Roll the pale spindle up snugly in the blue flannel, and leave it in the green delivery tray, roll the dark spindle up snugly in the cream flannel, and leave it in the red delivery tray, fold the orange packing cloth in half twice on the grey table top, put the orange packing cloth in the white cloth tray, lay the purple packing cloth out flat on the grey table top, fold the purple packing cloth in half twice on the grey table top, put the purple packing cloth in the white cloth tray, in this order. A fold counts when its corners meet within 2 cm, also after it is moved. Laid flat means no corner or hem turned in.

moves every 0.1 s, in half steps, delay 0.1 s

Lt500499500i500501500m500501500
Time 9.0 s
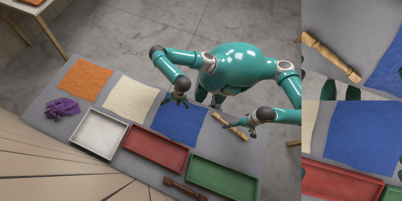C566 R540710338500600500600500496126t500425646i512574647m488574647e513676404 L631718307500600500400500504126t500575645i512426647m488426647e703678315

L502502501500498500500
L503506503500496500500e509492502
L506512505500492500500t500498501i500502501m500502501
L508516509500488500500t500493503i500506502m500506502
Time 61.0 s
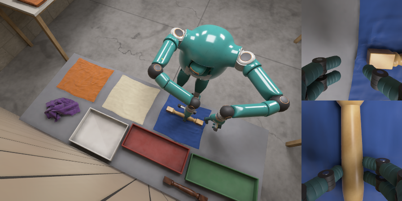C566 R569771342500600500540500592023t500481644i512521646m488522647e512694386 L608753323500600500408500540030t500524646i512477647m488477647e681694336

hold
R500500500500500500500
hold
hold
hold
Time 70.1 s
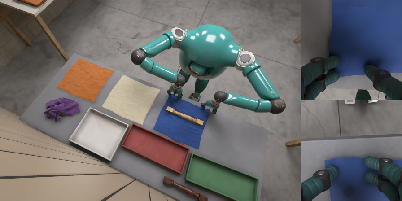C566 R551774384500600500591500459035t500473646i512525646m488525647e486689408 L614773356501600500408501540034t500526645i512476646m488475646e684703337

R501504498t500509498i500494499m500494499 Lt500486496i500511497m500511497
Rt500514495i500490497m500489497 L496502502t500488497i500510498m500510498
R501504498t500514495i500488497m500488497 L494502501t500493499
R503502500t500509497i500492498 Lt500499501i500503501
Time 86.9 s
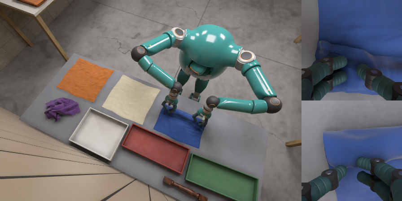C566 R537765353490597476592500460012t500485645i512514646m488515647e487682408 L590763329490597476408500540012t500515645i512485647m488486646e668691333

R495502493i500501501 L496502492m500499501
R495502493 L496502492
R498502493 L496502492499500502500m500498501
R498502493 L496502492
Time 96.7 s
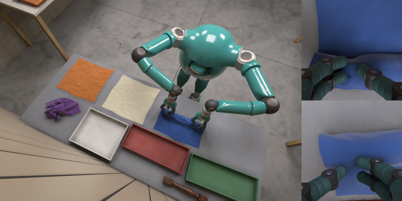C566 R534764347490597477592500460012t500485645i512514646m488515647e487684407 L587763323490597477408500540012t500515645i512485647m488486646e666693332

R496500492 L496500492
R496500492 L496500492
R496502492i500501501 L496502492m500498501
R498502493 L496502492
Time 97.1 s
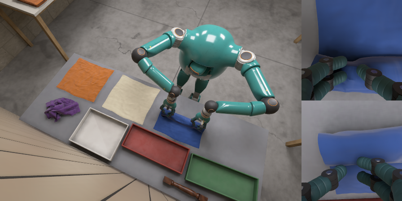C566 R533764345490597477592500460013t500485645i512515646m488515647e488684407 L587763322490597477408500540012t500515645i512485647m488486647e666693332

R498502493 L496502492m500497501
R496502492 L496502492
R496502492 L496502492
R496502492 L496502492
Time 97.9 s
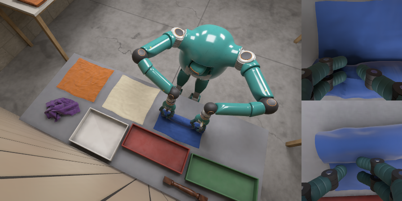C566 R532764342490597476592500460013t500485645i512514646m488515647e488685406 L585763319490597477408500540013t500515645i512485647m488486647e664693332

R496504492 L498504493
R498504493 L498504493
R497504495 L497504495
R497504495 L497504495
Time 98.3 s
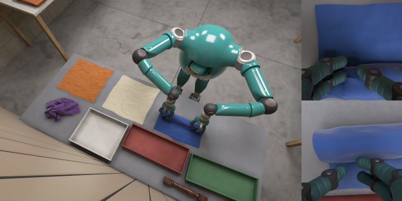C566 R531764341490597476592500460012t500485645i512514646m488515647e489685405 L585763317490597477408500540013t500515645i512485647m488485647e664693332

R497504495i500502502 L498504493
R498506493i500502502 L498506493
R499506494
R498504496i500503501 L498504496
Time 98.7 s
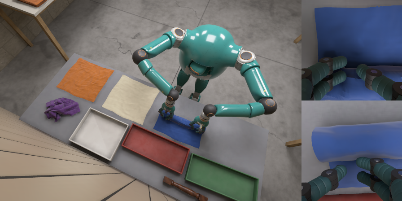C566 R531765339490597476592500460012t500485645i512514647m488515647e489686405 L584763316490597477408500540013t500515645i512485647m488485647e663694332

R500504497 L498504496
hold
R500502500 Lm500499501
hold
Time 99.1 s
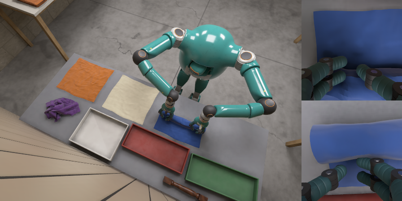C566 R530765339490597477592500460013t500485645i512515647m488515647e489686405 L584764315490597477408500540013t500515645i512485647m488485647e663694332

Ri500502500
R500500497 L498500499
R498500493i500501500 L497500495m500500499
R496496492 L496496492
R496492492498500499500i500499499 L496492489m500501499
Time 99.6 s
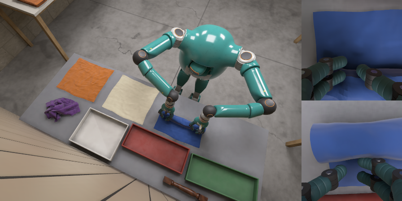C566 R530765338489597476592500460014t500485645i512516647m488515647e489686404 L584764315490597477408500540013t500515645i512485647m488484647e663694332

R498486493i500498499 L498486493
R500480497 L498480499
R500474500i500499500 L500476500
R500474503 L502476501
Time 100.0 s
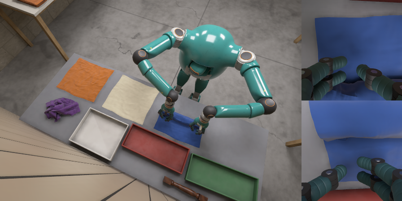C566 R530762337490597476591499460013t500485645i512515646m488515647e489685405 L583761313490597477408500540013t500515645i512485647m488485646e662693332

R502480507 L502478504
R504484511 L502482510
R504486511 L504486511
R504490508 L505490509
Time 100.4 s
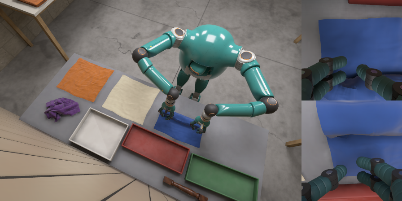C566 R530758338490597476592499460013t500485645i512515646m488515647e488683406 L583756314490597477408500540013t500515645i512485647m488485646e663691332

R503496505 L503496505
hold
L500500500
hold
hold
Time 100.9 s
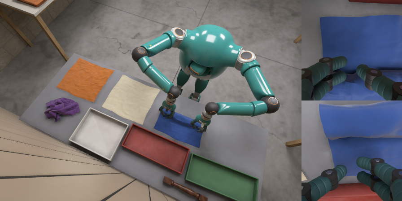C566 R531756339490597476592499460013t500485645i512514646m488515647e488682407 L584755316490597477408500540013t500515645i512485647m488485646e664690332

R502500507 L503500505
R506502512 L506502512
R506502518 L509504518
R508506522502500501500 L511508522
R510510523 L510510523
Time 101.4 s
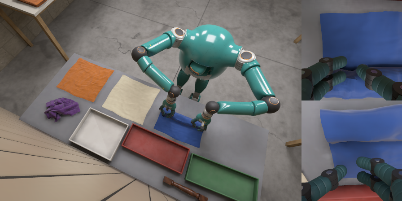C566 R532757342490597476592499460013t500485645i512514646m488515647e488682407 L585755318490597477408500540013t500515645i512485647m488485646e665690332

R510514523 L510514523499500502500
R506516518 L507516516
R504518511 L507518511
R503518505 L503518505
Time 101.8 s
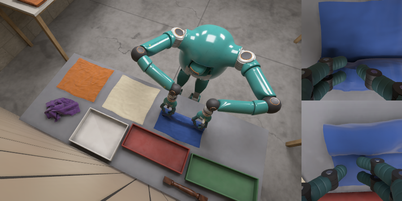C566 R533759346489597476591500460013t500485645i512514646m488515647e487683408 L587758322489596476408500540013t500515645i512485647m488485646e667691333

R502518501e504500495 L500518503
R500516500e504500495 L499516502
R498510499 L500512500
R500506500
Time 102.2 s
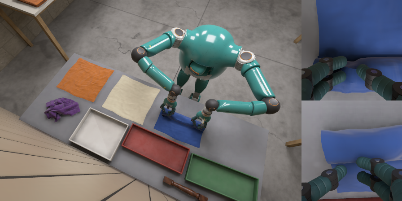C566 R534763347490597477592500460013t500485645i512514646m488515647e487684407 L587762323489597476408500540013t500515645i512485647m488485646e667693332

hold
hold
hold
L498502499
R498502499 L498504499
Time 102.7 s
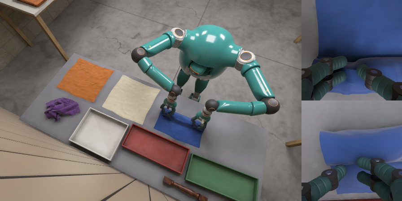C566 R534764347490597476592500460013t500485645i512514646m488515647e487684407 L587762323489596476408500540013t500515645i512485647m488485646e667694332

R498506499
R498506499 L501504498
R498506499
L500504500
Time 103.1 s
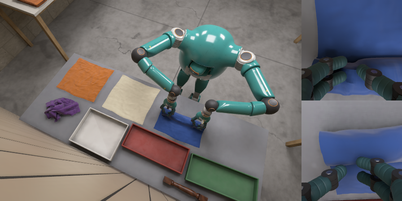C566 R534764347490597476592500460013t500485645i512514646m488515647e487684407 L587763323489596476408500540013t500515645i512485647m488486646e667694332

Lm500500501
Ri500501501 L498504499
Lm500499501
R500506500 L500506500
Lm500499501
Ri500502501
R497506500i500503502
hold
Lm500498502
Ri500503502 L498504499
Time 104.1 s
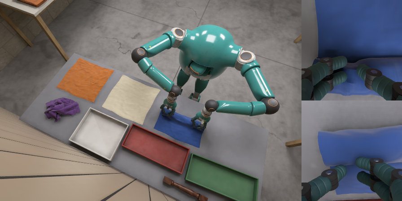C566 R534764346490597476592500460012t500485645i512513646m488515647e487685407 L587763323489596476408500540012t500515645i512485647m488486646e667694332

R495506496i500504502 L497504495
R495504493 L496504492
R496504492 L495504491
R495504491 L495504491m500497501
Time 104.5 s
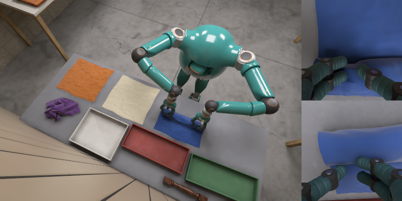C566 R533764346490597476591500460012t500485645i512514646m488515647e487685407 L587763322490597476408500540012t500515645i512485647m488486647e666694332

R495504491i500504502 L495502491
R496506492 L496504492
R496504492i500504502 L496504492
R496504492 L496504492
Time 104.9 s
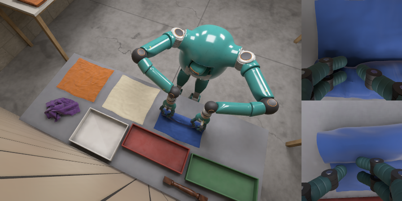C566 R533764344490597476591500460012t500485645i512514647m488515647e487685407 L586763320489597476408500540012t500515645i512485647m488486647e666694332

R496504492i500505502 L495504491m500497501
R496506492 L495504491
R496506492i500504501 L496504492
R498504493 L498504493
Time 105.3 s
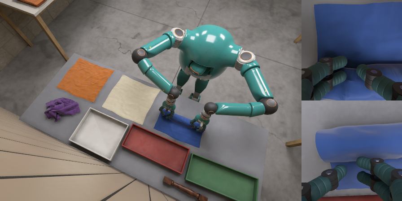C566 R532764342490597476591500460013t500485645i512515647m488515647e488685406 L585763319489597476408500540013t500515645i512485647m488485647e665694332

R498504493 L498504493
R498506493 L498504490
R498506493 L498504490
R498504493 L496504492
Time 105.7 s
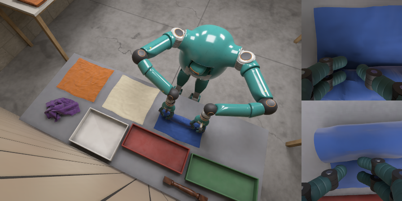C566 R531765341490597476591500460013t500485645i512516647m488515647e488686406 L585763317489597476408500540013t500515645i512485647m488485647e664695332

R498504493i500502500 L498504493
R498504493 L498504493
R498504493i500501500 L498506493m500499500
R498504493 L495508493m500500501
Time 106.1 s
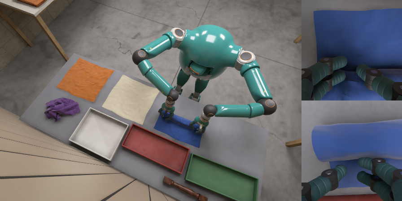C566 R530765340489597477591500460014t500485645i512517647m488515647e489686405 L584764315489597476408500540013t500515645i512485647m488484647e664695332

R498506493i500499500 L495508493m500501500
R496508492i500498500 L495510493m500502499
R496510492 L498510493
R498510493i500498499 L498508493m500502499
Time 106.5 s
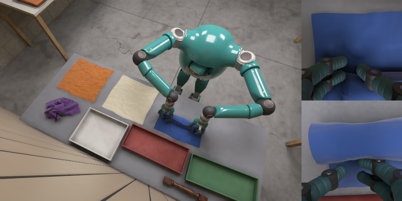C566 R530767338489597476591500460013t500485645i512516647m488515647e489687404 L583766314489597476408500540013t500515645i512485647m488485647e663696332

R498512493 L497504495
R497512495i500499500 L498504496
R497512495 L498508496
R497512495 L497510495
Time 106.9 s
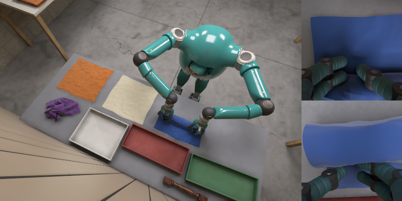C566 R529769336489597476591500460013t500485645i512514646m488515647e489689404 L583767313489597476408500540012t500515645i512485647m488486646e662697332

R499512494 L497512495
R499512494 L498512496
R498512496 L498512496
R498510496 L498510496
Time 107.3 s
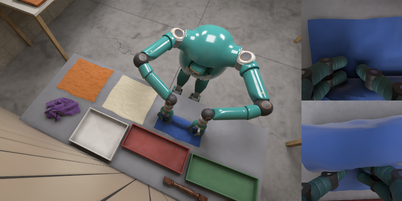C566 R529771335489597476591500460012t500485645i512514647m488515647e490690403 L582769311489597476408500540012t500515645i512485647m488486646e661698331

hold
hold
hold
R498498496 L498498496
R496494492 L498496490
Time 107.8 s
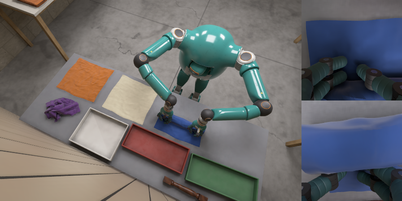C566 R529772335489597476592500460012t500485645i512514647m488515647e490691402 L582770311489597476408500540012t500515645i512485647m488486646e661699331

R496490489 L496492489
R496486489 L496488489
R498478493 L496480492
R498472499 L498476499
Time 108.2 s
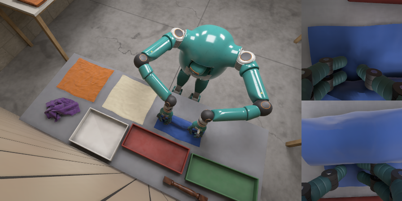C566 R528771333489597477591500460013t500485645i512514647m488515647e491691402 L581769309489597476408500540012t500515645i512485647m488486646e660699331

R500470503 L502472501
R502470504 L502470504
R504474508 L502474507
R504478511 L504478511
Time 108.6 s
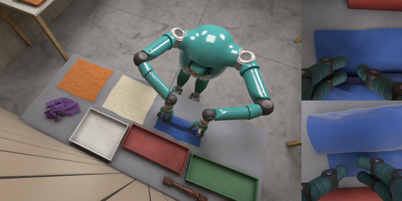C566 R528764333489597476591500460013t500485645i512514647m488515647e490688403 L581763309489596476408500540012t500515645i512485647m488486646e661696331

R504482514 L507482513
R507484516 L507484516
R507490513 L506490515
R504494511 L504494511
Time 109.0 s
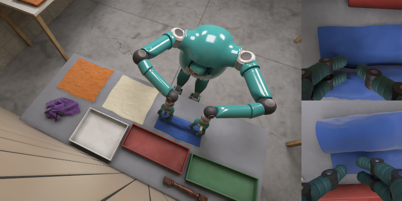C566 R529760336489597476591500460013t500485645i512514647m488515647e489685405 L583759312489596476408500540012t500515645i512485647m488486646e663694332

R502498507 L503498505
hold
hold
hold
R502502507 L502502507
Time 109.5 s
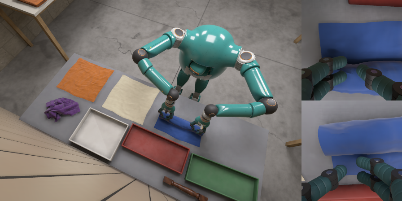C566 R530759337489597476591500460013t500485645i512514647m488515647e489685405 L583758313489596476408500540012t500515645i512485647m488486646e663693332

R506506512500498500500 L504506514500500497500
R506508512e497496503 L507508513
R504508508e499498502 L504508511
R502508504 L502510504
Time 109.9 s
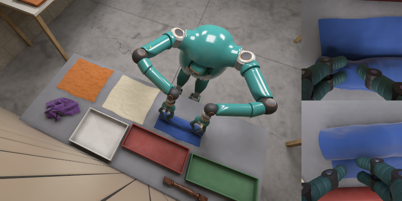C566 R530760339490597476592500460013t500485645i512514647m488515647e488684406 L584758315490597476408501540012t500515645i512485647m488486646e664693332

R500510500 L500510500
R500516500 L500516500
R500516500 L500514500
R500510500 L500510500
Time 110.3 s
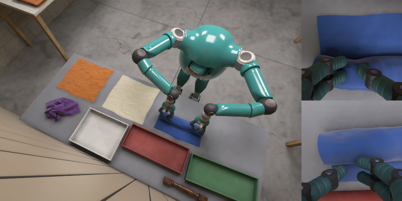C566 R531762340490597476592500460013t500485645i512514647m488515647e488685406 L584761316490597476408501540012t500515645i512485647m488486646e664695332

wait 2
R500500500
hold
R500502500 L500502500
R500504500 L500504500
R498506499 L498504499
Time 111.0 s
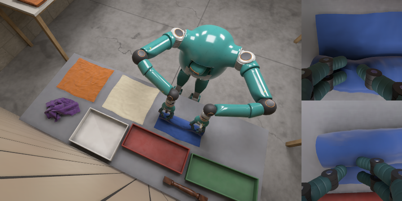C566 R531764340490597476592500460013t500485645i512514647m488515647e488686405 L584763316490597476408501540012t500515645i512485647m488486646e664695332

R500506497 L498504499
R498506499i500501500 L498506499m500499500
hold
Lm500499501
